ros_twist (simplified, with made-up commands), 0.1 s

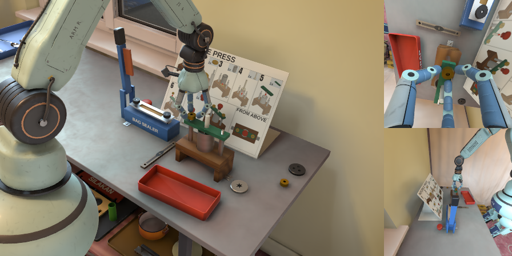R 438 -92 921, 0 0 -100, 96 -28 0, 31, tips 0 -24 146, 20 12 147, -20 12 146. Base. Camera -400 -683 1586, 67 47 -58, 60 -80 5

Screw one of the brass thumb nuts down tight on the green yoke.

twist: {linear: {x: 0.000, y: 0.000, z: 0.000}, angular: {x: 0.00, y: 0.00, z: 2.10}}
gripper: {position: 0.031}
thumb: {thumb_x: 0.000, thumb_y: 0.000, thumb_z: 0.000}
index: {index_x: 0.000, index_y: 0.000, index_z: 0.000}
middle: {middle_x: 0.000, middle_y: 0.000, middle_z: 0.000}
cmd_vel: {linear: {x: 0.000, y: 0.000}, angular: {z: 0.00}}
